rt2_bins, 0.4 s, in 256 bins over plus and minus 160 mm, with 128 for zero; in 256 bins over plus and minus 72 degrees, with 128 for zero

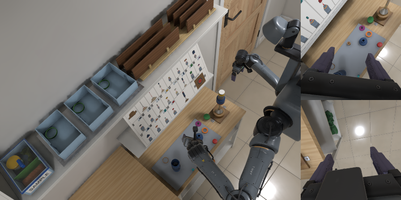R 451 -268 123, 0 0 -100, 0 -100 0, 94. L 352 388 305, 45 -39 -80, -85 -46 -26, 78. Base. Camera -17 803 1694, 45 -28 -85, -72 -67 -16

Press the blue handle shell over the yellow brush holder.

0 128 128 128 128 128 128 0 119 177 102 112 123 152 42 128 128 128
